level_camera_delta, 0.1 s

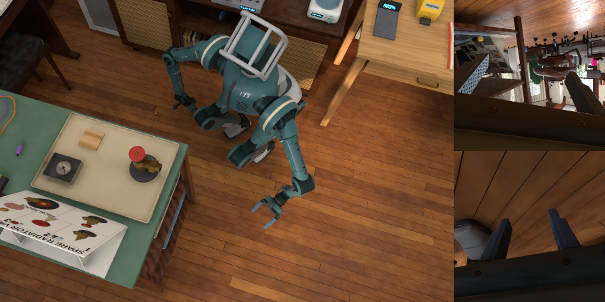R -144 1994 1178, 36 92 16, -52 5 85, 53. L 231 1864 433, -72 35 -60, 50 -33 -80, 109. Base. Camera 2121, 3 91 40, 100 -3 0

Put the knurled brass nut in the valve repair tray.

R500500500 L500500500500500500500 B503479523
